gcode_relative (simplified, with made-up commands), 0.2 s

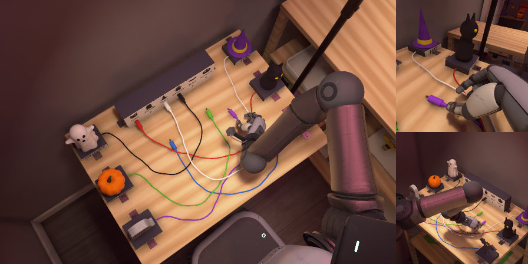R 441 -247 46, 66 0 -75, 1 -100 1, 10, tips 12 24 105, 13 56 105, 5 37 62, -8 34 55. Base. Camera 270 95 1064, 21 -19 -96, -63 -77 1

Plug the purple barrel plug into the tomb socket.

G91 G1 X13.5 Y0.5 Z-15.7 A0.2 B0.2 C0.0 S9.7
